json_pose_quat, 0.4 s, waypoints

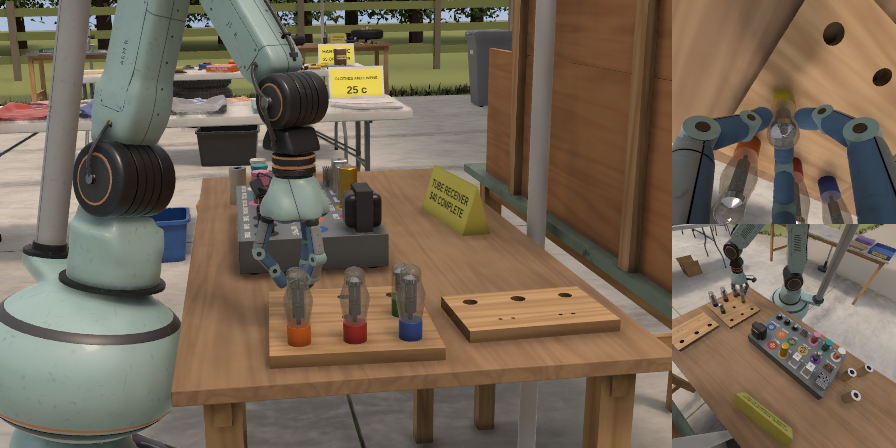R 111 -284 81, 0 1 -100, 93 -37 -1, 21, tips 0 -19 145, 16 10 145, -16 9 145. Base. Camera -421 -1279 459, 50 83 -26, 85 -52 -2
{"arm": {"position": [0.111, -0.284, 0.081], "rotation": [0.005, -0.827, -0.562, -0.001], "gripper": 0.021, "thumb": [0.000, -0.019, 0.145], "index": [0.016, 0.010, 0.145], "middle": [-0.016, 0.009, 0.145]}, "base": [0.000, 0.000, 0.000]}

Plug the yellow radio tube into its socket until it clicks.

{"arm": {"position": [0.111, -0.284, 0.086], "gripper": 0.007, "thumb": [0.000, -0.008, 0.140], "index": [0.003, 0.001, 0.138], "middle": [-0.002, 0.001, 0.138]}}
